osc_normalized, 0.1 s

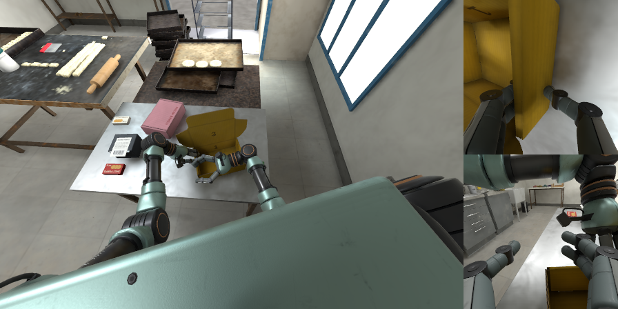R 419 47 125, 0 98 -18, 100 0 0, 59, tips 0 -39 146, 12 38 147, -12 38 147. L 535 55 35, -1 -53 -85, 0 85 -53, 8, tips 0 12 144, 12 -13 146, -12 -13 146. Base. Camera 118 -19 736, 49 -14 -86, -28 -96 0

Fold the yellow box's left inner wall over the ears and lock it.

[0.006, -0.002, -0.031, 0.000, 0.000, 0.000, 0.06, 0.000, 0.000, 0.000, 0.000, 0.000, 0.000, 0.000, 0.000, 0.000, 0.000, 0.000, 0.000, 0.000, 0.000, 0.000, 1.00, 0.000, -0.044, -0.025, 0.000, 0.031, -0.019, 0.000, 0.038, -0.019, 0.000, 0.000, 0.000]
